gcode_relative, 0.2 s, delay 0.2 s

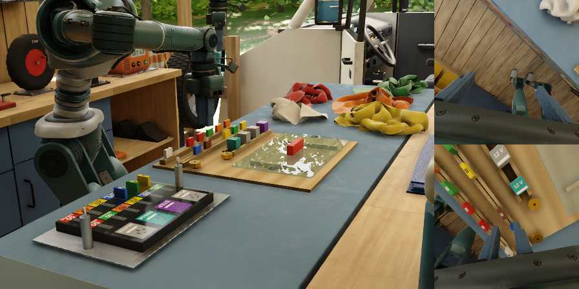R 384 -244 102, 0 0 -100, 65 -76 0, 25. L 411 325 234, 0 0 -100, 0 -100 0, 110. Base. Camera 468 -1590 435, -4 96 -29, 100 3 -3

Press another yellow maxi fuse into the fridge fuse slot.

T1 G91 G1 X17.0 Y37.2 Z-12.1 A0.2 B0.1 C7.5 S24.7
